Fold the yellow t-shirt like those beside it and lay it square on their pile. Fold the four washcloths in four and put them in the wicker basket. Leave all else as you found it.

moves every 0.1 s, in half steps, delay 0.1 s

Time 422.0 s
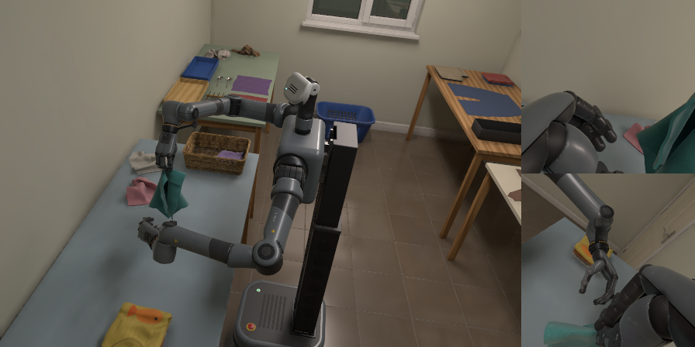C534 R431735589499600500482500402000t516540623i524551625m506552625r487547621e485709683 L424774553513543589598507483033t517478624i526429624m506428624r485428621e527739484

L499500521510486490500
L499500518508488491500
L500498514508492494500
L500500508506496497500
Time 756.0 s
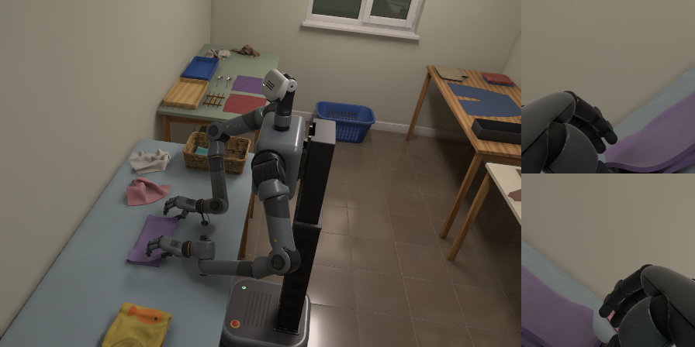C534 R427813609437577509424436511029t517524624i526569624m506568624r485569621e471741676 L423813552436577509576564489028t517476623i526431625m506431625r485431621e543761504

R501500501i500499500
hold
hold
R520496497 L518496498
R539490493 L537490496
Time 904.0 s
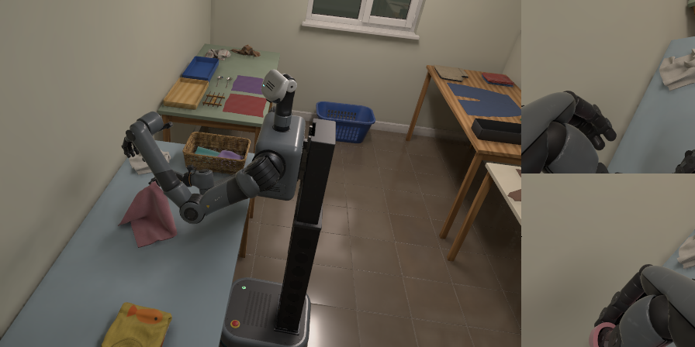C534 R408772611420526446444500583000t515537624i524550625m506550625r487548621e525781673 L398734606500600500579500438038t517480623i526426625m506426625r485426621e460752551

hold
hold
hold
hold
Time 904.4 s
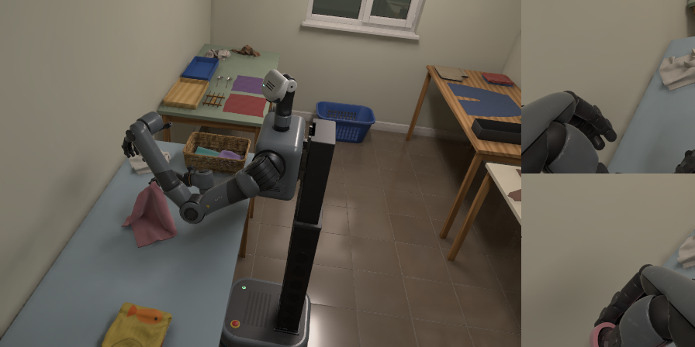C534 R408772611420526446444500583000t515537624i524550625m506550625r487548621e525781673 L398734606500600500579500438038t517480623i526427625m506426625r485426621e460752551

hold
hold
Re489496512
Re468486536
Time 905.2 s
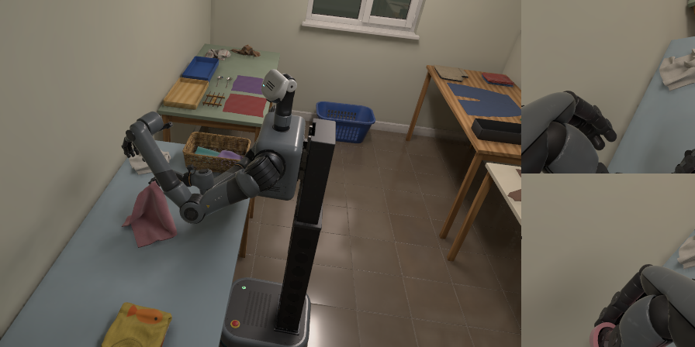C534 R408772611420526446444500583000t515537624i524551625m506550625r487548621e514774685 L398734606500600500579500438038t517480623i526427625m506426625r485426621e460752551

R502494510e471476533 L501486487
R502492516e495488520 L502478477
R503490520e505494515 L502480472503502500500
R503488520e507496515 L502490466504506498500
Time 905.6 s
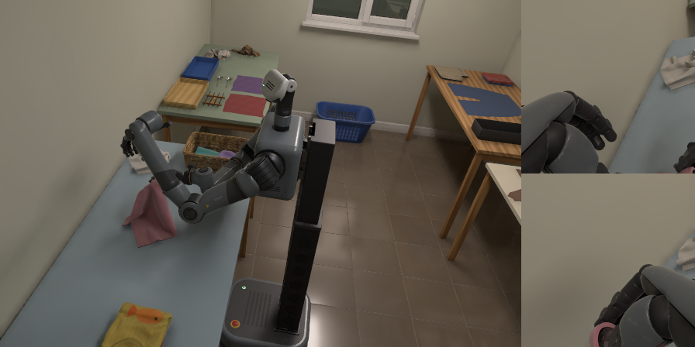C534 R409771614420526446444501583000t515537624i524551625m506550625r487548621e511771691 L399731602500600501578501438038t517480623i526427625m506426625r485426621e460750550

R503488517503500497500e505496513 L499502455507508498500
R503488514504502496500e500496508 L496512444510510501500
R502486513507502493500 L494520434513514501500
R500484511507500490500 L494524431514516500500
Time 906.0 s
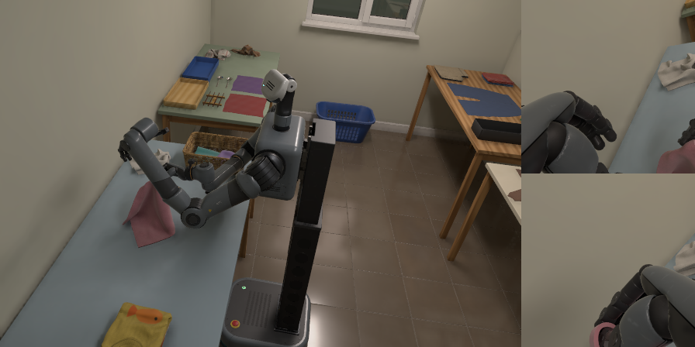C534 R409768618420530447445500583000t515537624i524551625m506550625r487548621e511770693 L398733591500600508573506432038t517480623i526427625m506426625r485426621e463754544

R499484513508500488500 L494524434514516500500
R500484514508500488500 L496524444513516501500
R502484513508500488500 L499516463513514504500
R502484513510502487500 L502506486514514508500
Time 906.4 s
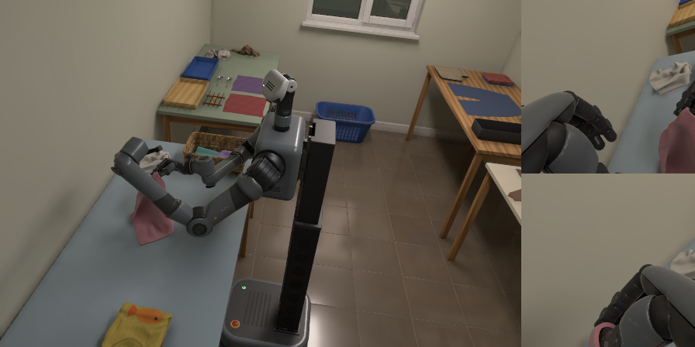C534 R409765620424540449445500583000t515537624i524550625m506550625r487548621e510769694 L397737579500598519564514425038t517480623i526427625m506426625r485426621e467758540

R500482514510502487500 L507498507516514512500
R500482511510500487500 L510494521516512518500
R500482511511500486500 L512492531516512521500
R499480510511500486500 L515488534519514521500
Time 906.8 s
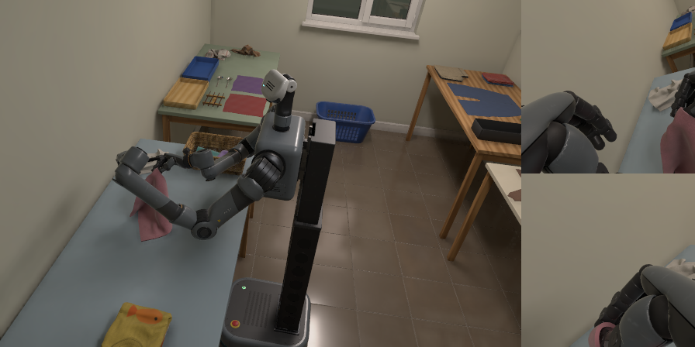C534 R410762623428551453445499583000t515537624i524550625m506550625r487548621e506767694 L399736583491595530554531421038t517480623i526427625m506426625r485426621e471762542

R500482508511500486500e475486501 L518486531522512521500
R499480507511500486500 L521484528523512519500e528524505
R497478506512500484500 L525482526525512518500e531522491
R497478503512500484500 L528480523525510518500e532522492
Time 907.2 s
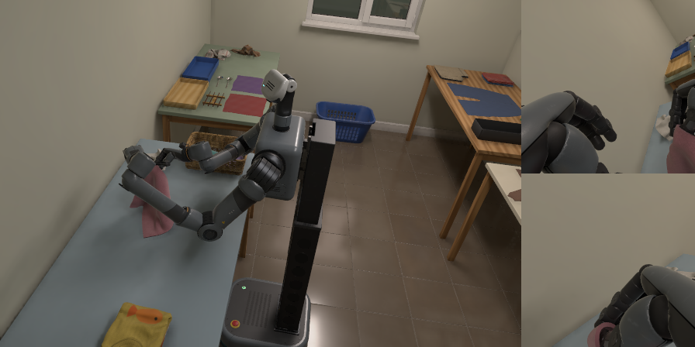C534 R409758625434562458445498583000t515537624i524550625m506550625r487548621e501764694 L403732590481586547540551424038t517480623i526427625m506426625r485426621e477767544

R499478501512500484500 L530476523529508516500e535524498
R499478501512502484500 L533474523531508513500e537524499
R497476500512502484500 L533472520533508512500e537522502
R497474497512500484500 L531472513534506510500e538522503
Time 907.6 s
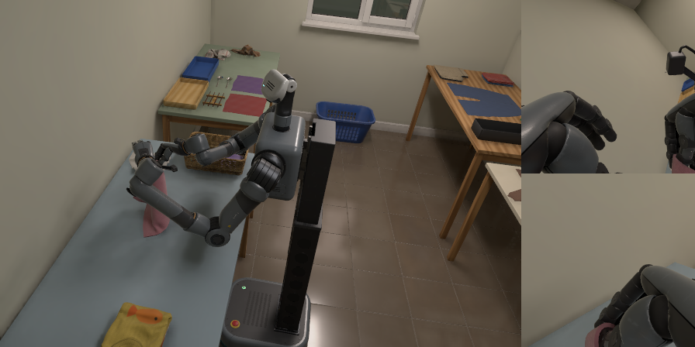C534 R409754626442573465445496583000t515537624i524550625m506550625r487548621e494761690 L409726596475571566529570435038t517480623i526427625m506426625r485426621e485772544

R497474497514500483500 L531470508537502507500e540520505
R497474500514500483500 L530470503537500505500e543520504
R497472500512500484500 L525470499535498500500e541518506
R496472499512500484500 L521472495535496498500e541516506
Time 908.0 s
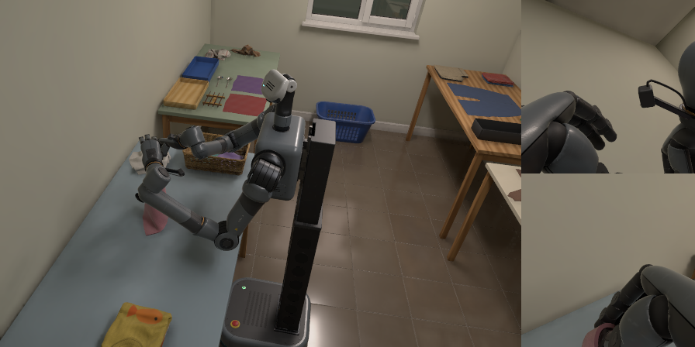C534 R409749626451583472444495583000t515537624i524550625m506550626r487548621e486756686 L415719597473551582526586456038t517480623i526427625m506426625r485426621e494777544

R497472494512500484500e463466484 L515480490534494493500e540516505
R497472492512498487500e442398538 L510484487532494492500e540514505
R496474499512500487500e439362561 L504490484529492489500e540512502
R496472510512502484500e453366544 L501494482528490485500e541510497
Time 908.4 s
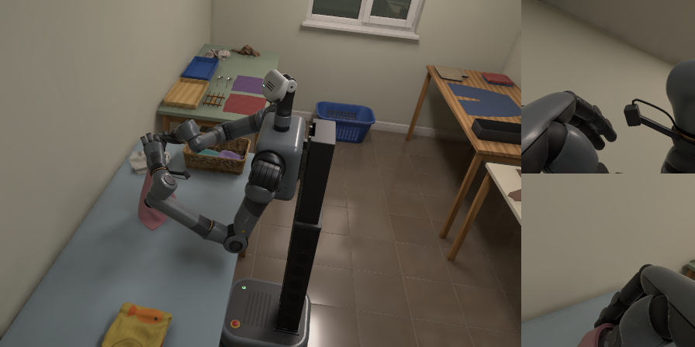C534 R408744625460590480443493582000t515537624i524550625m506550626r487548621e475738691 L418714595471532590533592478038t517480623i526427625m506426625r485426621e502779545

R497472506512502481500e465386519 L499498477528488482500e544510492
R497470500514500483500e472398506 L499500475528488479500e544508489
R496472496512500484500e479412496 L494510472525488477500e543506483
R496474496511500483500e484422491 L489520473522488477500e542502476
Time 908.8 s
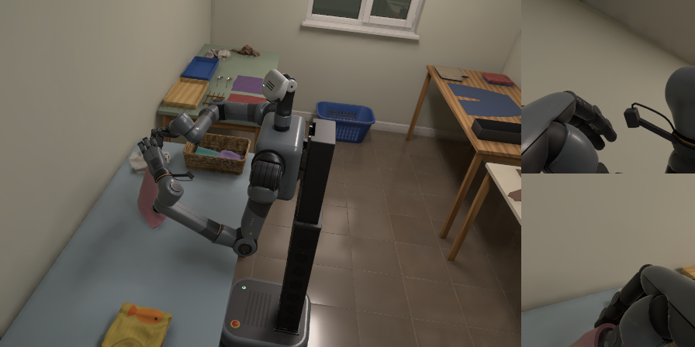C534 R408739625472595490443492582000t515537624i524550625m506550626r487548621e468716692 L417714590466518592548588500038t517480623i526427625m506426625r485426621e511781542

R496476499511500483500e488428486 L488526478519486474500e543500472
R497478500512500484500e490434485 L487530479518486473500e542498468
R497478500512500484500e492438482 L490536479515488473500e539496468
R497478497512500484500e494444478 L490542479513488471500
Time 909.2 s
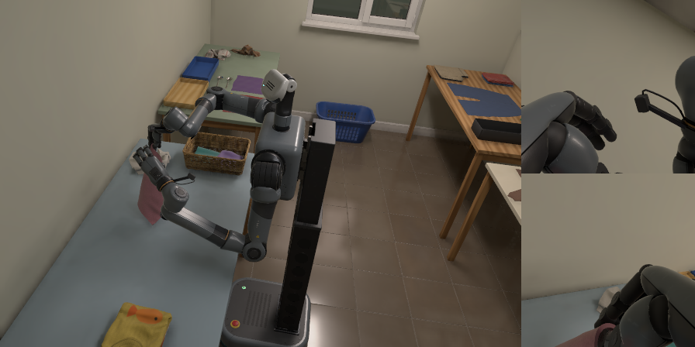C534 R408734626483599499442491581000t515537624i524550625m506550626r487548621e466702689 L414721585461513591563576516038t517480623i526427625m506426625r485426621e520781536

R497480494511500486500e495446473 L491546480512488470500
R496484496512500487500e496450472 L493548485511488471500
R497486497512500487500e498456473 L497548489508492474500
R498486496511500488500e499464475 L500542492505494477500e522476436
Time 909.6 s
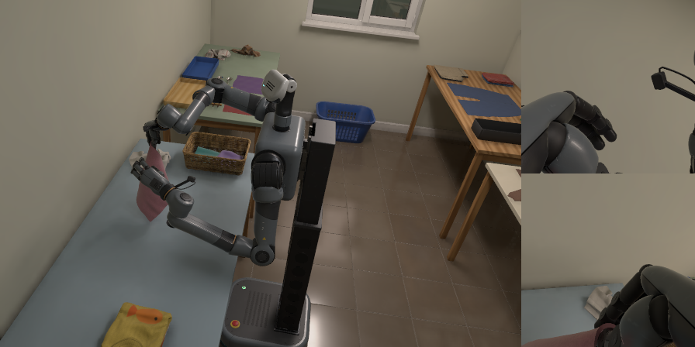C534 R407731625494599509441489580000t515537624i524550625m506550626r487548621e465691683 L412731582456515589576559528038t517480623i526427625m506426625r485426621e528779531

R498486496507502490500e501468476 L501540493502494477500e508442367
R497486494507502490500e501470476 L504544493502496474500e496412339
R497488494510500490500e501470473 L504548493502496474500
R497488494511500488500e502468469 L505552494502494474500
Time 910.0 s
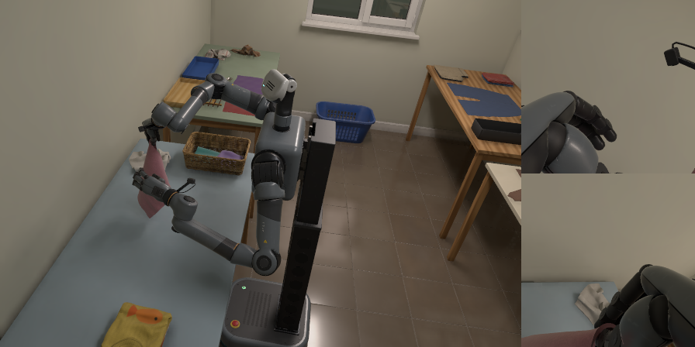C534 R407728624502599515441489580000t515537624i524550625m506550626r487548621e465684678 L413741580456521588584544532038t517480623i526427625m506426625r485426621e527764503

R497488497511500488500e503470470 L507554498502494474500
R497488497508500488500e502474469 L508554500502496474500e492450459
R497488497508500488500e503476470 L511552500501496476500e493460469
R497490494508500491500e503478470 L514548500501498476500e494464475
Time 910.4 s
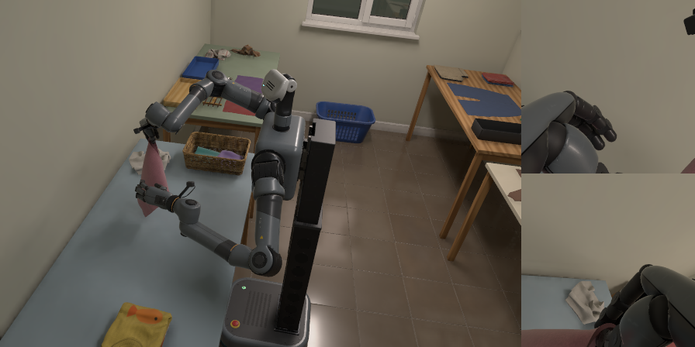C534 R406726624510597522440488579000t515537624i524550625m506550626r487548621e466678671 L415753579457527586590527536038t517480623i526427625m506426625r485426621e526752492

R498490496508500491500e503482470 L517546500499500477500e497468480
R498490496508500491500e503484470 L518544501498500479500e500476486
R497492497508502491500e503484470 L520542502498498479500e503482489
R497494497507500493500e504488473 L518536504499498480500e504488493
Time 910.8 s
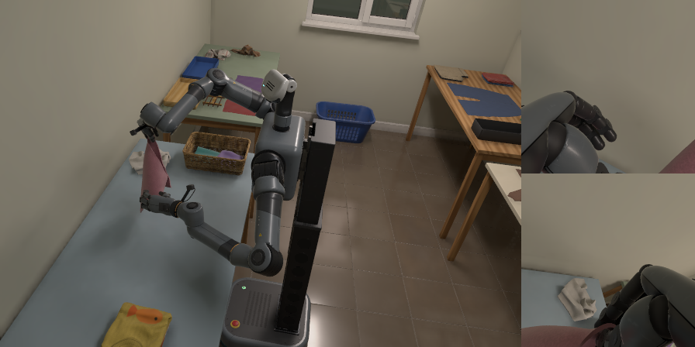C534 R406724623517594529440487579000t515537624i524550625m506550626r487548621e467675664 L418762579462534586592512536038t517480623i526427625m506426625r485426621e526747489

R498492496505500494500e505488477 L517534502500500483500e504492496
R500494497505500494500e505490477 L518532504500500486500e507496498
R499494499505500494500e504490479 L517528502500498486500e508498500
Re502494486 L510518501
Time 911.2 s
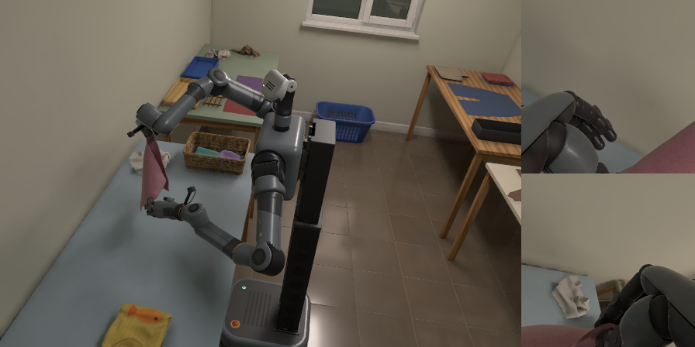C534 R406723623521592533440486578000t515537624i524550625m506550626r487548621e468673660 L422769579465538586593501537038t517480623i526427625m506426625r485426621e527746488

R500498500 L504506501500500497500
hold
hold
L500500500
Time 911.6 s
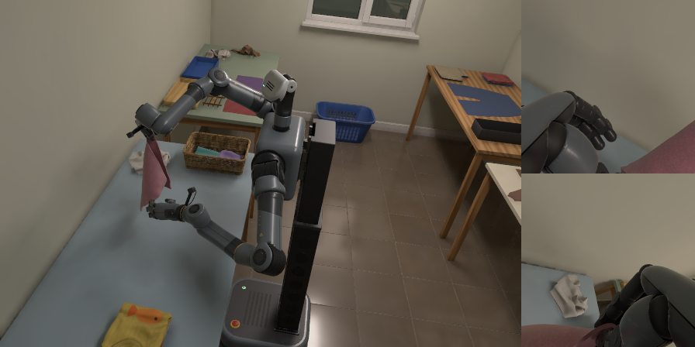C534 R406722623521592533439486578000t515537624i524550625m506550626r487548621e468672659 L423770579466539586593500537038t517480623i526427625m506426625r485426621e527746488

hold
hold
hold
hold
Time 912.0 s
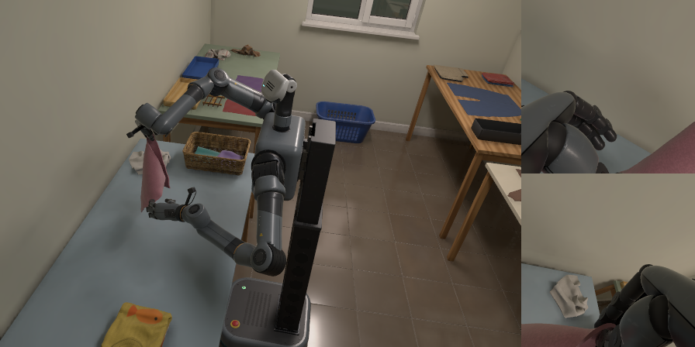C534 R406722623521592533439486578000t515537624i524550625m506550626r487548621e468672659 L423770579466539586593500537038t517480623i526427625m506426625r485426621e528746488

hold
hold
hold
hold
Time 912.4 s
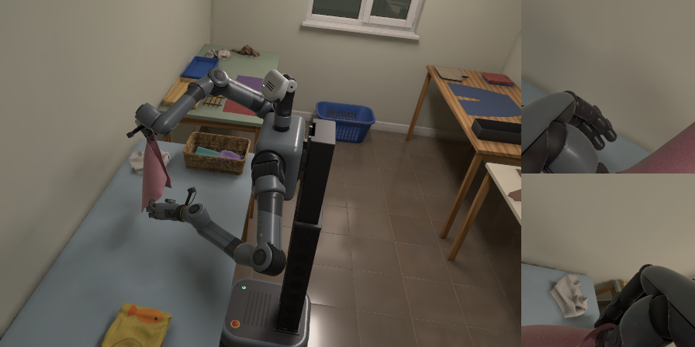C534 R406722623521592533439486578000t515537624i524550625m506550626r487548621e468672659 L423770579466539586593500537038t517480623i526427625m506426625r485426621e528746488

hold
hold
hold
hold
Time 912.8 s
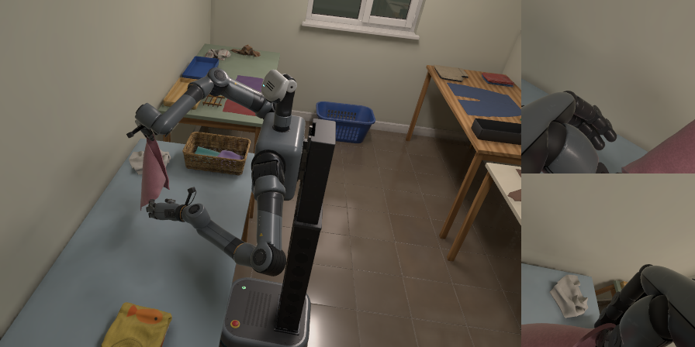C534 R406722623521592533439486578000t515537624i524550625m506550626r487548621e468672659 L423770579466539586593500537038t517480623i526427625m506426625r485426621e528746488

hold
hold
hold
hold
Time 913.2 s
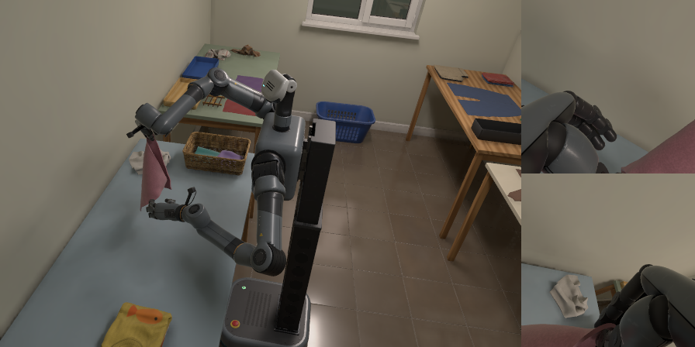C534 R406722623521592533439486578000t515537624i524550625m506550626r487548621e468672659 L423770579466539586593500537038t517480623i526427625m506426625r485426621e528746488

hold
hold
hold
hold
